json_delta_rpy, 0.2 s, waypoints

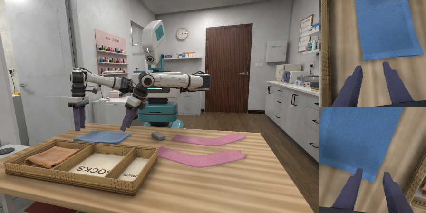R 497 -326 857, 5 -4 -100, 99 12 5, 42. L 508 -67 871, -3 -46 -89, -100 8 0, 42. Base. Camera 1335 279 1137, -96 -20 -19, -20 98 -3

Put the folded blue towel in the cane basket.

{"right": {"position": {"x": -9.0, "y": 10.8, "z": 2.9}, "rotation": {"roll": -2.8, "pitch": -2.2, "yaw": 10.1}}, "left": {"position": {"x": -14.7, "y": 53.1, "z": 11.3}, "rotation": {"roll": 3.9, "pitch": 0.1, "yaw": 0.0}}}
